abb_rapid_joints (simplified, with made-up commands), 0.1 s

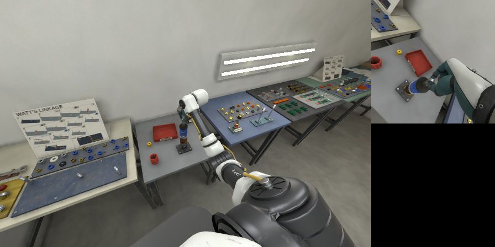R joints 31 22 97 26 -90 -4, 558 -341 301, -1 -1 -100, 99 13 -1, 0, tips 15 36 124, 16 57 124, 7 44 70, -10 40 62, -21 40 55. Torso joints 438. Base. Head -32 43. Camera 62 -48 807, 62 -39 -68, -53 -85 0
MoveAbsJ [30.6,22.1,96.7,26.1,-90.1,-4.1], v10, fine, tool0;
g_MoveTo 0.0;
Set_thumb [15.3,36.4,123.7];
Set_index [16.1,57.2,124.3];
Set_middle [6.7,44.2,69.6];
Set_ring [-9.5,40.3,61.5];
Set_little [-20.8,40.0,55.3];
Set_torso [438.4];
Set_base [0.0,0.0,0.0];
Set_head [-32.1,42.9];

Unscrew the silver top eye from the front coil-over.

MoveAbsJ [35.5,27.8,88.4,48.0,-92.9,-29.2], v1000, fine, tool0;
Set_thumb [15.3,45.0,120.7];
Set_index [17.3,49.5,121.5];
Set_middle [6.7,44.2,66.6];
Set_ring [-9.5,40.3,58.5];
Set_little [-20.8,40.0,53.3];
Set_head [-32.0,42.9];
